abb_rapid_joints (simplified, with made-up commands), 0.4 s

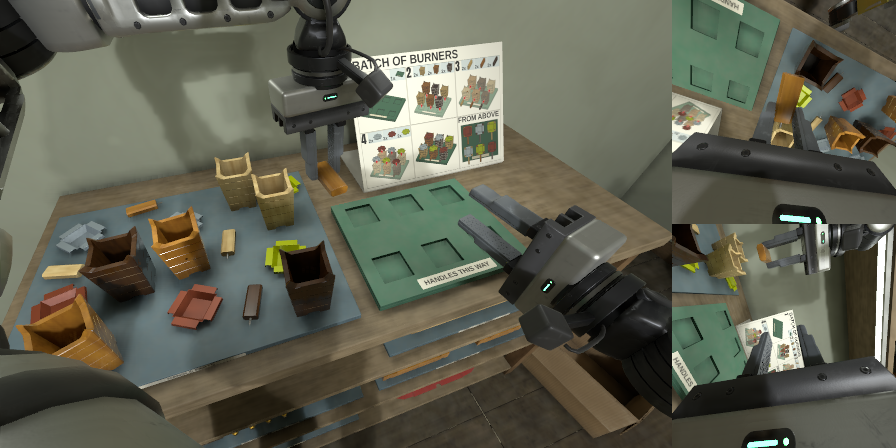R joints 52 50 -76 128 -22 -18 -6, 426 7 1094, 55 83 0, 0 0 100, 36. L joints 109 49 -100 104 -76 92 109, 433 216 1088, -1 0 -100, -82 57 1, 24. Torso joints 463. Base. Head 26 45. Camera 113 36 1338, 63 32 -71, 45 -90 0
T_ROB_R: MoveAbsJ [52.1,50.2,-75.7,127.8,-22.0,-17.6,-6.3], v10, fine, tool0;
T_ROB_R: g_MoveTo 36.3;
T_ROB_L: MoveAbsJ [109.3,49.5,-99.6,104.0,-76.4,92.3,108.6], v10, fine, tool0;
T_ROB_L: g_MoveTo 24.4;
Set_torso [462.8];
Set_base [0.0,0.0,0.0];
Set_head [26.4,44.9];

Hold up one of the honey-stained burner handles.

T_ROB_R: MoveAbsJ [51.9,50.2,-75.6,127.7,-22.2,-17.5,-6.3], v10, fine, tool0;
T_ROB_L: MoveAbsJ [109.2,28.2,-98.6,89.4,-73.2,90.9,116.3], v300, fine, tool0;
T_ROB_L: g_MoveTo 14.4;
